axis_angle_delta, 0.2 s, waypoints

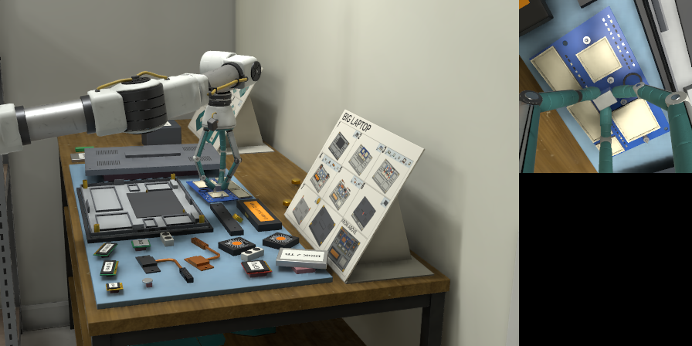R 721 52 36, 0 0 -100, -55 84 1, 18, tips 0 -14 198, 13 8 198, -14 9 199. Base. Camera 255 -1649 553, 31 91 -27, 95 -32 1

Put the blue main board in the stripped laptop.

position: 0.0 0.0 0.9; gripper: 0.3; thumb: 0.0 1.1 -0.4; index: -1.4 -0.8 -0.6; middle: 1.5 -0.9 -0.6
